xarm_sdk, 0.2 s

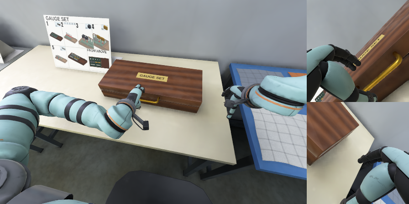R 445 -190 141, 0 0 -100, 100 0 0, 81, tips 12 -10 103, 18 89 104, 3 89 105. L 438 142 110, 48 0 -88, -88 1 -48, 57, tips 12 -5 105, 18 -74 105, 3 -74 105. Base. Head 11 46. Camera 140 16 514, 58 14 -80, 20 -98 -3
right.set_servo_cartesian([445.4, -189.5, 141.4, 179.7, -0.1, 90.0])
right.set_gripper_position(850)
right.move_thumb(12.3, -10.4, 103.0)
right.move_index(17.7, 88.9, 104.1)
right.move_middle(3.1, 89.0, 105.1)
left.set_servo_cartesian([438.3, 142.0, 109.9, -151.3, 0.1, -90.3])
left.set_gripper_position(598)
left.move_thumb(12.3, -5.1, 104.5)
left.move_index(17.8, -74.2, 105.3)
left.move_middle(3.4, -74.5, 105.3)
base.move(0.0, 0.0, 0.0)
head.move(11.5, 45.9)

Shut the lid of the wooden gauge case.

right.set_servo_cartesian([444.7, -189.6, 141.8, 179.7, -0.2, 90.0])
right.move_thumb(12.5, -10.0, 103.2)
right.move_middle(3.2, 88.9, 105.0)
left.set_servo_cartesian([439.4, 142.3, 123.4, -158.0, 0.0, -90.0])
left.set_gripper_position(629)
left.move_thumb(12.5, -3.3, 104.4)
left.move_index(17.8, -75.6, 105.2)
left.move_middle(3.4, -75.8, 105.3)
